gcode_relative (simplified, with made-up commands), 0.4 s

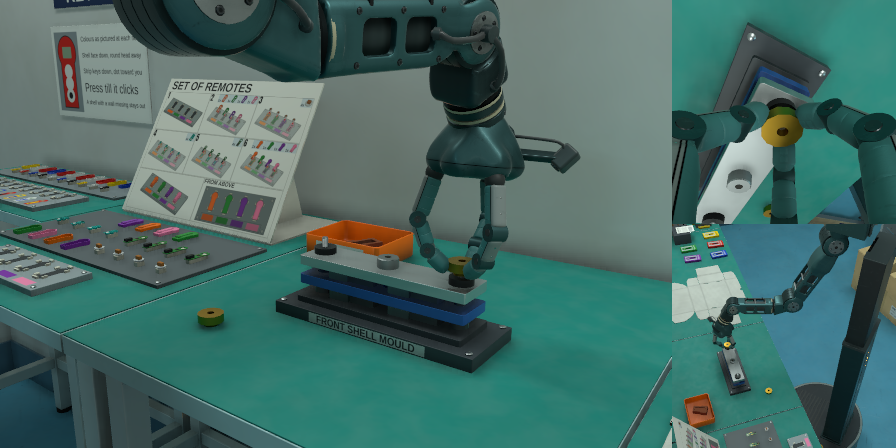R 455 248 98, -10 -8 -99, -71 -70 13, 23, tips 0 -21 151, 16 9 151, -17 10 151. Base. Camera 250 -390 313, 10 96 -25, 99 -11 0

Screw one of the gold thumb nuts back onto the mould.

G91 G1 X0.2 Y0.6 Z0.9 A0.0 B0.0 C0.5 S20.5
M100 (thumb) 0.0 -25.2 13.1
M100 (index) 26.4 17.2 18.3
M100 (middle) -27.3 18.1 20.2
